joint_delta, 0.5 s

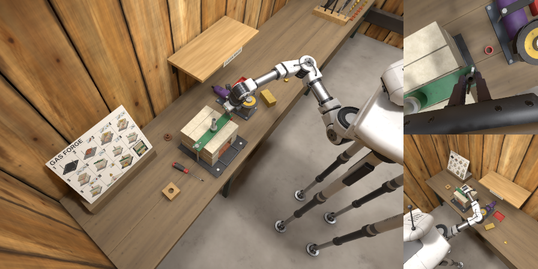R joints 32 107 -89 102 -88 87 83, 760 163 205, 25 -7 -97, -21 -98 1, 19. Torso joints 654. Base. Camera 346 868 1252, 35 -40 -85, -77 -64 -1

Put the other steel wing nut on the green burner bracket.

R500496494503495495503537 B500500500
